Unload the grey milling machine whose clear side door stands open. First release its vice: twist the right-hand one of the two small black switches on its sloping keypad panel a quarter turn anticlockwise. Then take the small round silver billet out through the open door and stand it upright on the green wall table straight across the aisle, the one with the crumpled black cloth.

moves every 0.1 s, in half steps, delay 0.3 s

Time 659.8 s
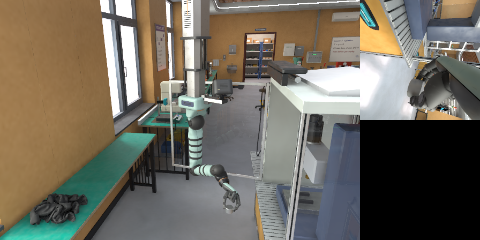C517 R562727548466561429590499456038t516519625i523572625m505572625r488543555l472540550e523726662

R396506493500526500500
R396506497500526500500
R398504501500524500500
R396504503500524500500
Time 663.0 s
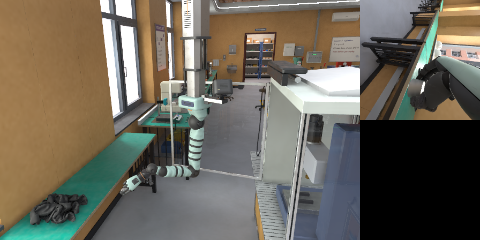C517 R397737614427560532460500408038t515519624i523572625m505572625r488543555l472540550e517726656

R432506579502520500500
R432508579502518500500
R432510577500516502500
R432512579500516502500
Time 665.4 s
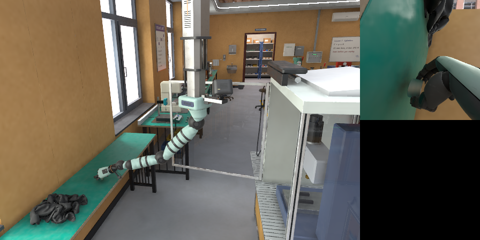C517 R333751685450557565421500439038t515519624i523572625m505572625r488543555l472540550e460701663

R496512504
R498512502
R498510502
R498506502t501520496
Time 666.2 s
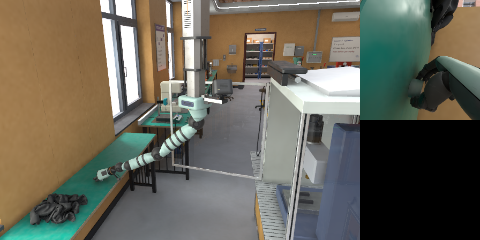C517 R331756687450557565421500439038t514519624i523572625m505572625r488543555l472540550e453694665

Rt501500500i500501500m500501500
Rt500499500
Ri500501500m500501500
Rt500499500i500501500m500501500
Rt500497500i500503500m500503500
Rt501494500i501507500m500507500r500499503l500499503
Rt501492500i501512500m500509500r500499505l501498505
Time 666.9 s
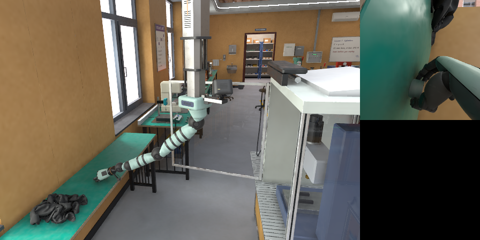C517 R331757687450557565421500439041t514517624i523574625m505574626r488543555l472540550e453694665

Rt501491500i501515500m500510500r500499505l501498507
Ri501514499r500499505
Rr500499505l500500504
Rt500499500r500499504
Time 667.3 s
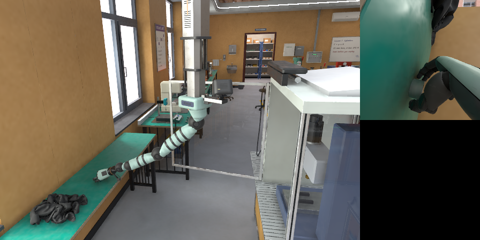C517 R331756687450557565421500439056t515511624i524583626m505582626r488542559l473538554e453694665

Rr500498503
R500500498i500499500r500499502
R504490492i500498500
R513480483i500497501
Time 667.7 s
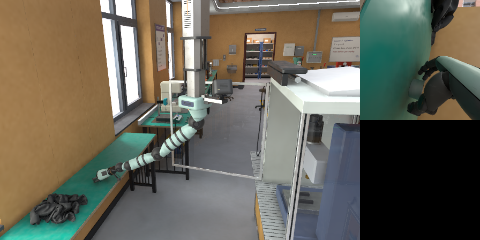C517 R331756687450557565421500439069t515506624i525593625m505587626r489541564l473538559e453694665

R521468475i500496501
R525460469i500496501
R534452465
R544448464i500498500
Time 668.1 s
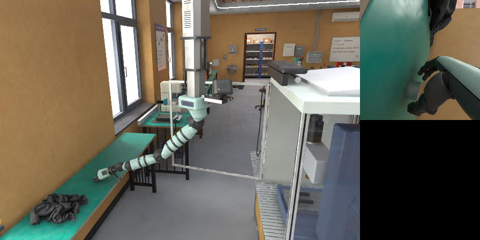C517 R333754685450557565421500439068t515506624i525591625m505587626r489540566l473538559e457698664

R552444462
R554444464
R553448468
R549456472
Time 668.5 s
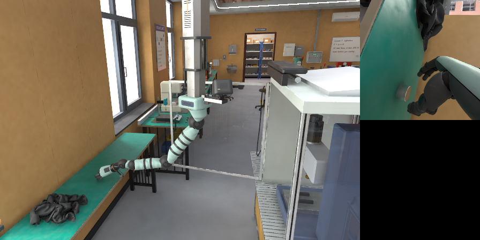C517 R341743677450557565421500439066t515506624i524587626m505587626r489540566l473538559e468708660

R543464476
R533470479
R519484489
hold
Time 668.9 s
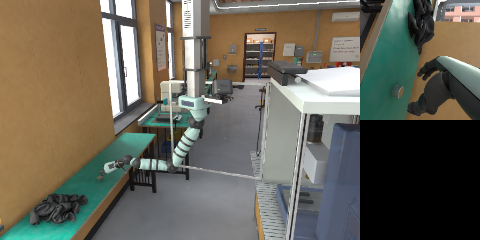C517 R353732670449557565421500439066t515506624i524587626m505587626r489540566l473538559e479714656

R500500502
hold
hold
hold
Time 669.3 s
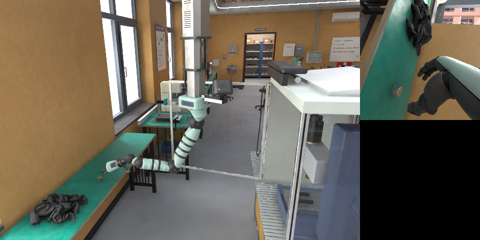C517 R356729668450557565421500439066t515506624i524587626m505587626r489540566l473538559e482716655

hold
hold
hold
hold
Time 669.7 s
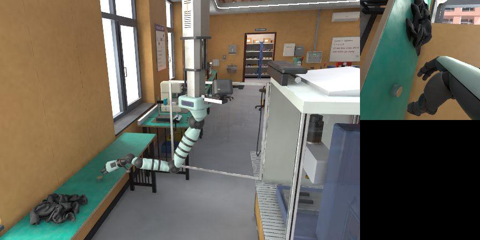C517 R356729668450557565421500439066t515506624i524587626m505587626r489540566l473538559e482716655

hold
hold
hold
hold
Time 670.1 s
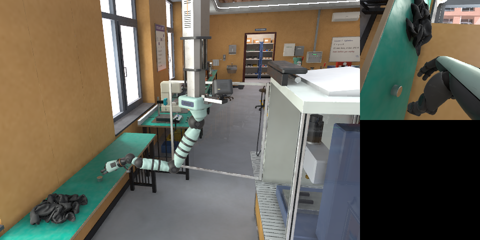C517 R356729668450557565421500439066t515506624i524587626m505587626r489540566l473538559e482716655

done
